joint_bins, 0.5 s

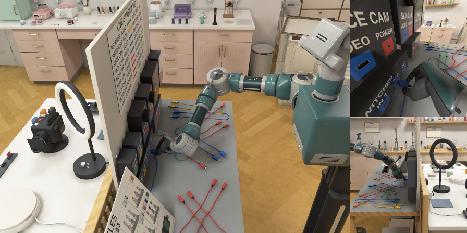R joints 83 26 -111 91 -143 96 -4, 635 -146 54, 62 -3 -78, 3 -100 6, 7, tips 15 31 124, 16 61 125, 7 45 62, -10 43 56, -22 42 51. Torso joints 734. Base. Camera 433 865 972, 9 -81 -58, -100 -9 -3

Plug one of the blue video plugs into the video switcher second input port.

128 125 129 121 129 125 125 0 130 145 118 131 111 117 128 128 128 128 128 128 128 128 128 128 128 128 128
